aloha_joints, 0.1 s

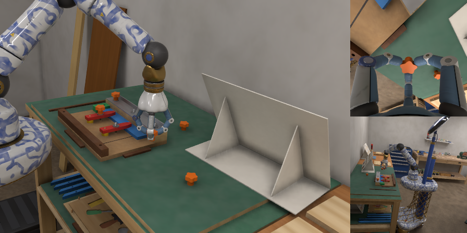R joints -7 40 -56 103 38 58 6, 446 -253 102, 1 -1 -100, 35 -94 1, 28, tips 0 -23 132, 19 10 131, -19 11 132. Torso joints 530. Base. Camera -132 -1052 593, 59 71 -39, 79 -61 8
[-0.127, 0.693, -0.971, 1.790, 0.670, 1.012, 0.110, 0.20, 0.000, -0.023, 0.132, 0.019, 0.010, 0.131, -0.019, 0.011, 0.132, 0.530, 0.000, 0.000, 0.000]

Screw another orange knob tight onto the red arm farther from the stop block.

[-0.124, 0.638, -0.910, 1.809, 0.592, 0.989, -0.134, 0.10, 0.000, -0.020, 0.130, 0.013, 0.008, 0.128, -0.013, 0.008, 0.128, 0.530, 0.000, 0.000, 0.000]
